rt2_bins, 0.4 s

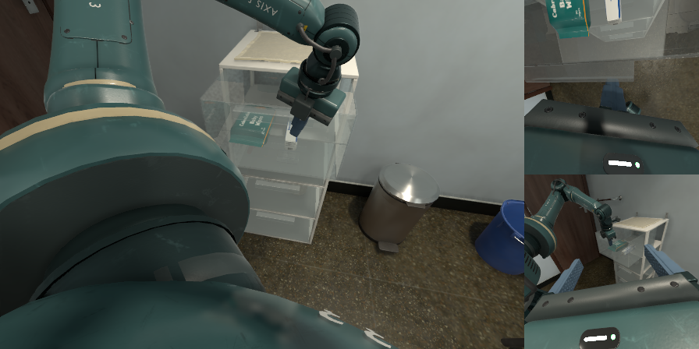R 412 -48 559, -2 100 -7, 99 3 13, 110. L 382 389 389, 5 32 -95, 45 -85 -27, 0. Camera 75 68 681, 40 59 -70, 83 -56 0

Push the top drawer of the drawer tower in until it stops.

0 128 128 128 128 128 128 0 171 169 128 128 128 128 255
